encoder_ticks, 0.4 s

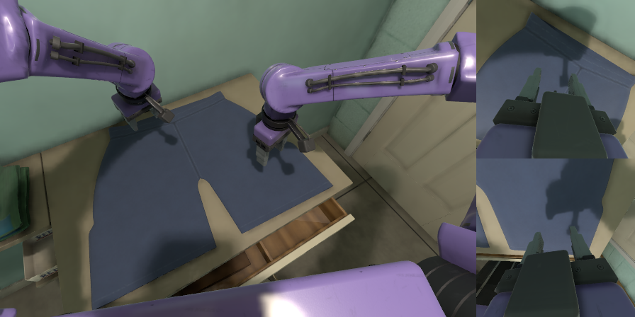R joints 124 40 55 117 -48 -82 53, 429 -136 911, -1 0 -100, 60 -80 0, 55. L joints 145 -7 11 98 -15 -43 81, 571 185 931, 27 20 -94, 60 -80 0, 56. Torso joints 699. Base. Head -8 58. Camera 118 -10 1401, 53 -7 -85, -14 -99 0
3455,2500,2673,3384,1500,1120,2647,55,3701,1966,2173,3158,1873,1562,2967,56,699,0,0,2048,1958,2707

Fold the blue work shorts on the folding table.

3455,2500,2673,3384,1500,1120,2648,55,3701,1966,2173,3159,1873,1563,2967,56,699,5,0,2013,1958,2707
